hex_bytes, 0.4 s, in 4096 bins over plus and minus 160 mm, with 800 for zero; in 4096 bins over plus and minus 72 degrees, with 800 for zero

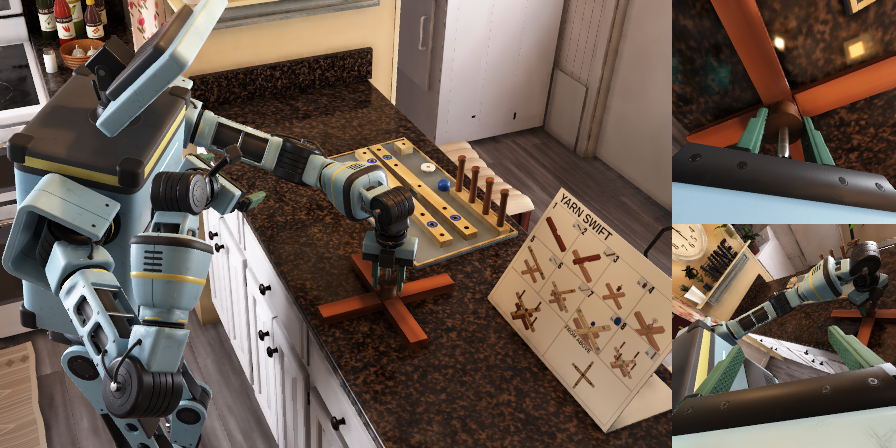R -182 799 1270, 30 40 86, 80 39 -46, 110. L 124 1154 1403, 0 100 1, 97 0 -23, 43. Base. Camera 1209, 0 58 82, 100 -1 0

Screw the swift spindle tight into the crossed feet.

8008008008008008000007FC80081E809805D56B33800800800
